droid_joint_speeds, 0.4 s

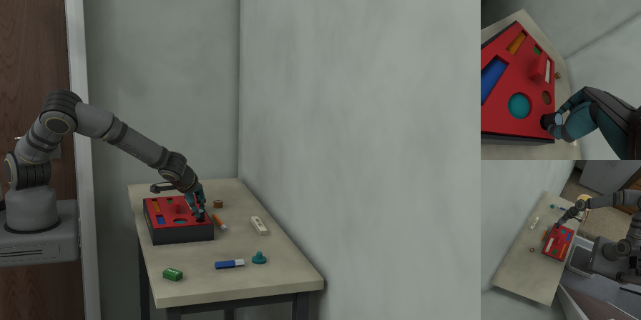R joints 67 43 58 109 17 26 -100, 516 -25 81, 25 1 -97, 49 86 14, 11, tips 13 23 104, 12 57 105, 5 38 53. Torso joints 510. Base. Camera 222 -1632 703, 24 93 -28, 97 -24 1

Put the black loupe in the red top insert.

[-0.01, 0.03, -0.02, -0.01, -0.02, 0.00, -0.01, 1.00, 0.000, 0.000, 0.000, 0.000, 0.000, 0.000, 0.000, 0.000, 0.000, 0.000, 0.000, 0.000, 0.000]
